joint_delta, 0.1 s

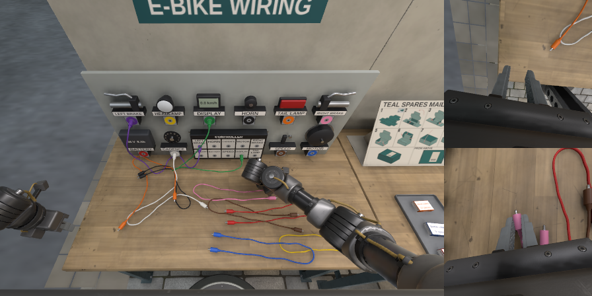R joints 29 11 -51 71 -15 -99 -49, 528 -229 829, 15 -56 -81, -97 -25 -1, 13. L joints 50 83 -82 119 -57 -22 -67, 322 491 951, 10 -1 -99, -10 -99 0, 28. Torso joints 905. Base. Head 0 52. Camera 126 1 1594, 62 0 -78, 0 -100 0

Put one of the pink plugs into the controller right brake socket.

R478543525626457524451487 L500500500502499499501500 B500500500
